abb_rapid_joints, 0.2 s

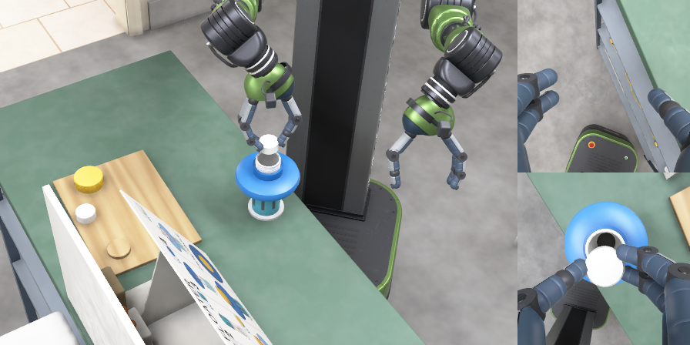R joints -11 8 110 44 -105 91, 522 -57 1073, 27 10 -96, 34 -94 0, 27, tips 0 -23 145, 12 20 146, -12 22 146. L joints 9 -2 119 36 -85 95, 547 236 1071, 45 13 -88, 29 -96 0, 86, tips 0 52 145, 12 -51 147, -12 -51 147. Torso joints 782. Base. Camera 1631 163 2145, -68 -15 -72, -23 97 3
T_ROB_R: MoveAbsJ [-10.6,8.4,110.0,43.8,-104.7,91.3], vmax, fine, tool0;
T_ROB_R: g_MoveTo 26.7;
T_ROB_R: Set_thumb [0.0,-22.8,144.7];
T_ROB_R: Set_index [11.5,19.9,146.3];
T_ROB_R: Set_middle [-11.5,22.1,146.2];
T_ROB_L: MoveAbsJ [8.7,-1.8,118.7,36.1,-84.6,95.0], vmax, fine, tool0;
T_ROB_L: g_MoveTo 86.5;
T_ROB_L: Set_thumb [0.0,52.3,145.4];
T_ROB_L: Set_index [11.5,-51.3,146.6];
T_ROB_L: Set_middle [-11.5,-51.3,146.6];
Set_torso [782.5];
Set_base [0.0,0.0,0.0];

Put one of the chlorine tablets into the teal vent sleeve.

T_ROB_R: MoveAbsJ [-10.8,9.6,107.0,42.9,-103.4,90.0], vmax, fine, tool0;
T_ROB_R: g_MoveTo 12.1;
T_ROB_R: Set_thumb [0.0,-11.8,141.3];
T_ROB_R: Set_index [11.5,11.6,143.5];
T_ROB_R: Set_middle [-11.5,11.8,143.1];
T_ROB_L: MoveAbsJ [8.7,-1.9,118.9,36.1,-84.6,95.1], vmax, fine, tool0;
T_ROB_L: g_MoveTo 86.2;
T_ROB_L: Set_thumb [0.0,52.6,144.9];
T_ROB_L: Set_index [11.5,-50.9,146.7];
T_ROB_L: Set_middle [-11.5,-50.9,146.7];
